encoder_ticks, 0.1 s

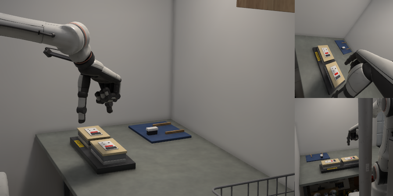R joints 9 -19 121 14 66 -79, 477 50 1057, 0 -1 -100, 77 64 -1, 85, tips 22 -6 177, 22 139 178, 9 62 106, -14 57 94, -30 56 85. Torso joints 427. Camera 165 -1480 1485, 29 93 -24, 95 -30 1
2147,1833,3420,2210,2800,1147,85,22,-6,177,22,139,178,9,62,106,-14,57,94,-30,56,85,427

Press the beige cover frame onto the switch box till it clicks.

done
